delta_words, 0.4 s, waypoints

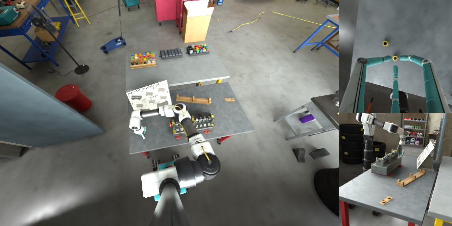R -263 1093 323, 0 100 0, 100 0 1, 28, tips 0 -20 199, 18 11 200, -18 11 199. Base. Camera 1135, 0 89 46, 100 0 0

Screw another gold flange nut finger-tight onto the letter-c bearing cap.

R down 30 near 1 ccw 1 open 1t500500500i500499500m500500500 B500500500
